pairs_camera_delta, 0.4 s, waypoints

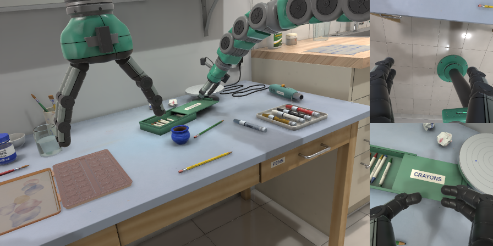R 75 -111 1130, -40 66 64, 48 -44 76, 30, tips 0 -24 130, 12 23 131, -12 23 131. L -106 -5 426, 10 93 36, 85 -27 46, 126, tips 0 75 145, 12 -74 147, -12 -74 147. Camera 384, -10 -93 -36

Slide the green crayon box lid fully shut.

R: position x=+76 y=+4 z=+44 rotation rx=-0.1 ry=-4.9 rz=-3.2 grip=-1 thumb thumb_x=+0 thumb_y=+0 thumb_z=+0 index index_x=+0 index_y=+0 index_z=+0 middle middle_x=+0 middle_y=+0 middle_z=+0 | L: position x=+0 y=+0 z=+0 rotation rx=+0.0 ry=+0.0 rz=+0.1
